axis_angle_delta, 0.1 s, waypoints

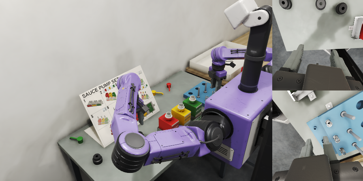R 342 -313 135, 0 1 -100, 94 -34 0, 28. L 387 290 219, 0 0 -100, -26 -97 0, 68. Base. Camera -245 817 925, 63 -56 -54, -69 -72 -7

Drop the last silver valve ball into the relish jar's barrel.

right position: -1.2 -6.6 -2.1; rotation: -0.02 0.00 1.00 18.2; gripper: 3.0
left position: 0.0 0.1 0.0; rotation: -0.08 -0.18 0.98 0.7
base: 0.0 0.0 0.0
